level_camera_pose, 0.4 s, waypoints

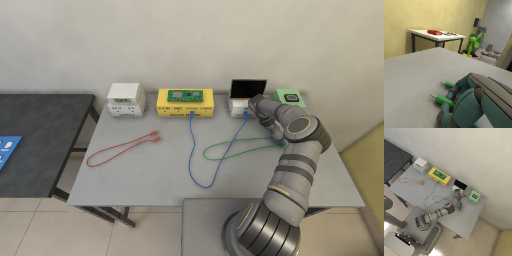R 408 707 448, 55 83 10, 18 0 -98, 1, tips 15 28 90, 16 47 91, 5 37 58. Base. Head 0 54. Camera 706, 0 81 59, 100 0 0
R602677362555583510518500402001t500500500i500500500m500500500 B500500500 E500500

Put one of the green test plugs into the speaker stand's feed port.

R603670363557580517525503403000t501504499i501495498m500500497
